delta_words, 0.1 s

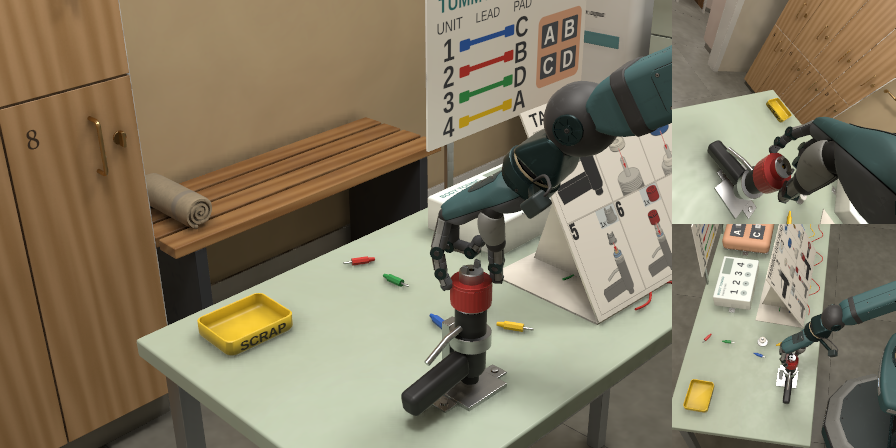R 130 546 959, 0 100 0, -81 0 58, 15, tips -6 27 124, 35 69 126, 6 44 76. Camera 704, -2 44 90, 100 5 0

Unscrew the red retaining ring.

R down 1 tipaway 0 open 6t503494500i498505500m500500499
